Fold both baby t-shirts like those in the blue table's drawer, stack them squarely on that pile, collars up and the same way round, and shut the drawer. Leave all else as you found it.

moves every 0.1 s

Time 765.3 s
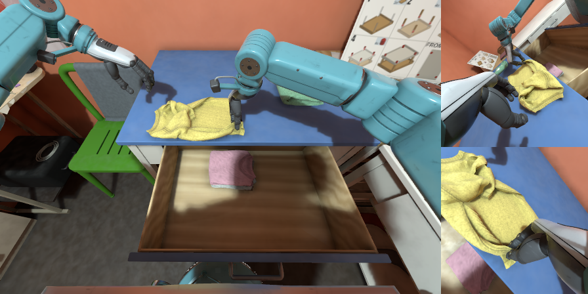C554 R513592339505592462488538592000t515541625i522551626m503548625e578545300 L438572358514599501401514495042t515482624i522424625m504424626e398541291 E500555

hold
hold
hold
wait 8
R502501503
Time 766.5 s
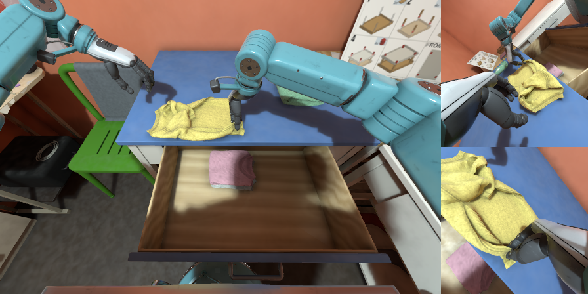C554 R513592339505593463488538592000t514541625i522551626m503548625e578545300 L438572358514599501401514495042t515482624i522424625m504424626e398541291 E500555

R504502506
R505503507
R504502507t505536481
R502501507t504526488i497483492m502495497
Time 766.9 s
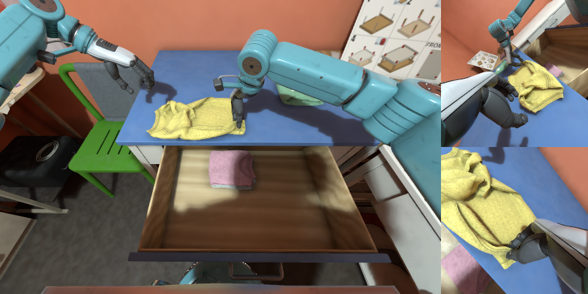C554 R515593341505593462488538592000t514541625i522552626m503549625e579545300 L438572358514599501401514495042t515482624i522424625m504424626e398541291 E500555

R500500507t502513495i498492496m502499498
R499499509t501497499i499505499m501508500
R498499512t501488500i499512499m501514500
R498499514t501482500i499519499m501517500
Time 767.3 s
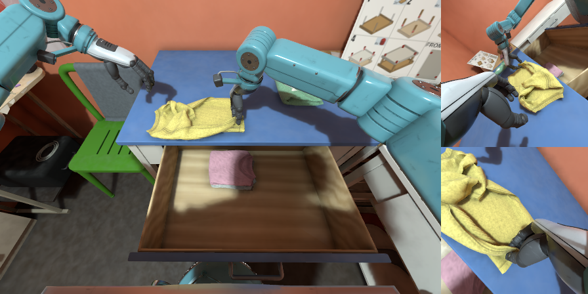C554 R514593346505593462488538592010t515534624i521560625m504560625e576545301 L438572358514599501401514495042t515482624i522424625m504424626e398541291 E500555

R498498514501500500500t500495500i500504500m500503501
R499491514505502500500t500498500i500501500m500501501
R499484514510504501500t500496500i500502500m500504500e502489501
R498480513512505501500t500491500i500508500m500510500
